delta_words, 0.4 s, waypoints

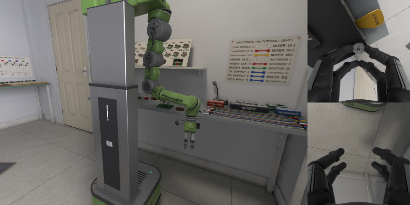R 223 447 781, 0 100 0, 23 0 97, 60, tips 18 -38 147, 18 38 147, -18 38 147, -18 -38 147. L -626 241 1555, -4 100 6, -86 0 -51, 20, tips 19 17 146, 18 -19 146, -18 -6 143, -18 7 143. Base. Camera 1107, 1 24 97, 100 -2 0

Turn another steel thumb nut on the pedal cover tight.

R right 0 tipaway 0t500500500i500500500m500500500r500500500 L right 15 away 2 cw 52 close 14t499498499i500505498m500493502r500507502 B500500500
